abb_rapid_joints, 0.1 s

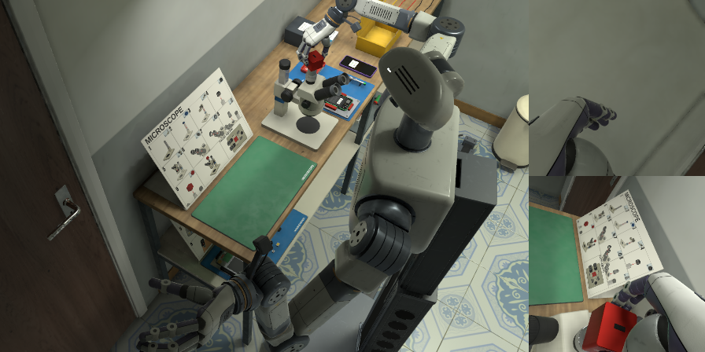R joints 104 110 -104 94 116 -68 -57, 357 -578 1136, 0 0 -100, 81 59 0, 46, tips 15 15 124, 24 74 126, 6 78 125, -10 40 64, -21 39 57. L joints 25 19 35 142 -15 -63 82, 416 524 1480, 95 27 17, 31 -88 -35, 96, tips 15 12 123, 21 -106 124, 4 -106 125, -13 -107 122, -28 -104 102. Torso joints 863. Base. Camera 187 784 2241, 14 -59 -79, -96 -27 4
T_ROB_R: MoveAbsJ [103.8,109.5,-103.9,94.3,115.7,-67.5,-57.2], vmax, fine, tool0;
T_ROB_R: g_MoveTo 46.5;
T_ROB_R: Set_thumb [14.7,14.7,124.4];
T_ROB_R: Set_index [24.1,74.3,125.7];
T_ROB_R: Set_middle [6.3,78.0,125.3];
T_ROB_R: Set_ring [-10.0,40.4,63.9];
T_ROB_R: Set_little [-21.3,39.1,57.0];
T_ROB_L: MoveAbsJ [24.5,19.2,34.9,141.9,-14.5,-62.8,81.9], vmax, fine, tool0;
T_ROB_L: g_MoveTo 96.0;
T_ROB_L: Set_thumb [15.0,12.0,123.1];
T_ROB_L: Set_index [21.1,-105.6,124.2];
T_ROB_L: Set_middle [3.9,-106.2,125.3];
T_ROB_L: Set_ring [-12.6,-106.9,121.5];
T_ROB_L: Set_little [-28.2,-104.4,102.2];
Set_torso [863.0];
Set_base [0.0,0.0,0.0];

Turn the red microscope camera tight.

T_ROB_R: MoveAbsJ [98.1,115.5,-99.9,106.0,99.8,-53.7,-23.7], vmax, fine, tool0;
T_ROB_R: g_MoveTo 31.5;
T_ROB_R: Set_thumb [15.9,28.0,122.7];
T_ROB_R: Set_index [23.0,65.0,123.8];
T_ROB_R: Set_middle [6.1,71.0,123.6];
T_ROB_R: Set_ring [-10.0,40.4,61.0];
T_ROB_R: Set_little [-20.5,39.5,55.4];
T_ROB_L: MoveAbsJ [24.7,19.3,34.8,141.9,-14.5,-63.0,81.9], vmax, fine, tool0;
